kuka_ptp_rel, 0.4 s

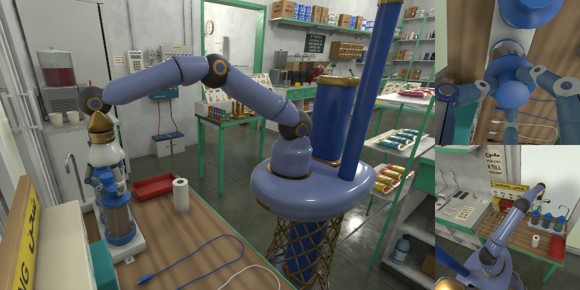R joints 25 52 20 58 -17 73 -171, 639 -157 209, -1 0 -100, -96 28 1, 35, tips 0 -21 144, 29 3 145, -19 18 145. Torso joints 584. Base. Camera 696 449 559, -53 -77 -37, -83 56 1

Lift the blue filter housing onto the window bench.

PTP_REL {A1 -0.01, A2 -0.23, A3 0.01, A4 -0.29, A5 0.08, A6 0.52, A7 0.11}
GRIP(20.0)
SET_thumb({thumb_x 0.0, thumb_y -9.4, thumb_z 8.5})
SET_index({index_x 3.4, index_y 12.5, index_z 8.4})
SET_middle({middle_x -8.8, middle_y 0.9, middle_z 8.8})
